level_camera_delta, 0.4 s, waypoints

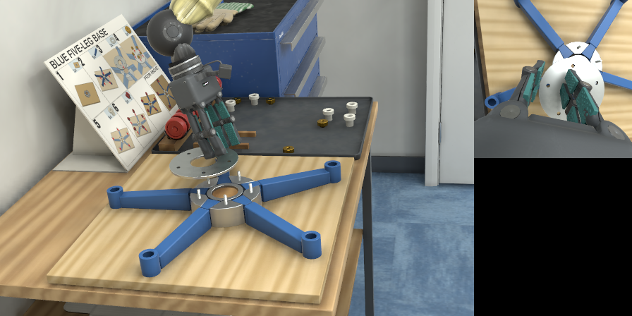R -85 529 1229, 32 93 -20, -55 1 -84, 40. Base. Camera 657, -4 42 91, 99 10 0

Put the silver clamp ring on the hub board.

R499512495499499500490 B500500500
